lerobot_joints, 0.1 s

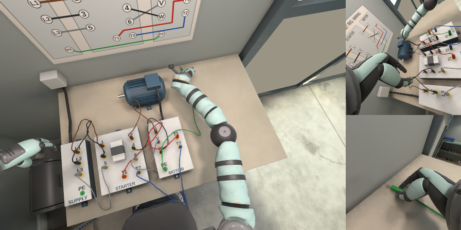R joints 92 40 -83 43 65 -71 151, 802 -315 12, 59 12 -80, 20 -98 0, 4, tips 13 27 105, 13 50 106, 5 37 62. L joints 98 86 -40 108 146 -100 35, 462 214 295, 0 0 -100, -62 79 0, 10, tips 13 -23 104, 13 -55 106, 6 -37 62. Torso joints 160. Base. Camera 330 -73 781, 30 -14 -94, -27 -96 6
{"right_j1.pos": 92.2, "right_j2.pos": 40.3, "right_j3.pos": -82.9, "right_j4.pos": 42.6, "right_j5.pos": 65.3, "right_j6.pos": -70.6, "right_j7.pos": 151.0, "right_grip.pos": 5, "right_thumb_x.pos": 13.1, "right_thumb_y.pos": 27.1, "right_thumb_z.pos": 104.5, "right_index_x.pos": 13.0, "right_index_y.pos": 50.3, "right_index_z.pos": 106.4, "right_middle_x.pos": 5.3, "right_middle_y.pos": 36.6, "right_middle_z.pos": 62.2, "left_j1.pos": 98.1, "left_j2.pos": 85.6, "left_j3.pos": -40.0, "left_j4.pos": 107.6, "left_j5.pos": 145.8, "left_j6.pos": -100.0, "left_j7.pos": 34.5, "left_grip.pos": 13, "left_thumb_x.pos": 12.8, "left_thumb_y.pos": -22.9, "left_thumb_z.pos": 104.4, "left_index_x.pos": 12.7, "left_index_y.pos": -55.1, "left_index_z.pos": 105.5, "left_middle_x.pos": 5.6, "left_middle_y.pos": -36.6, "left_middle_z.pos": 62.3, "t1.pos": 160.4, "forward.pos": 0.0, "left.pos": 0.0, "turn_left.pos": 0.0}

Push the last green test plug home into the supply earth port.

{"right_j1.pos": 92.1, "right_j2.pos": 40.0, "right_j3.pos": -82.9, "right_j4.pos": 42.2, "right_j5.pos": 65.4, "right_j6.pos": -70.4, "right_j7.pos": 150.8, "right_grip.pos": 0, "right_thumb_x.pos": 12.3, "right_thumb_y.pos": 29.8, "right_thumb_z.pos": 104.4, "right_index_x.pos": 14.0, "right_index_y.pos": 43.3, "right_index_z.pos": 104.4, "right_middle_x.pos": 5.3, "right_middle_y.pos": 36.8, "right_middle_z.pos": 62.8, "left_j1.pos": 98.2, "left_j2.pos": 85.5, "left_j3.pos": -40.1, "left_j4.pos": 107.5, "left_j5.pos": 145.8, "left_j6.pos": -100.1, "left_j7.pos": 34.6, "left_grip.pos": 13, "left_thumb_x.pos": 12.7, "left_thumb_y.pos": -23.0, "left_thumb_z.pos": 104.4, "left_index_x.pos": 12.6, "left_index_y.pos": -54.9, "left_index_z.pos": 105.5, "left_middle_x.pos": 5.5, "left_middle_y.pos": -36.6, "left_middle_z.pos": 62.4, "t1.pos": 160.2, "forward.pos": 0.0, "left.pos": 0.1, "turn_left.pos": 0.0}
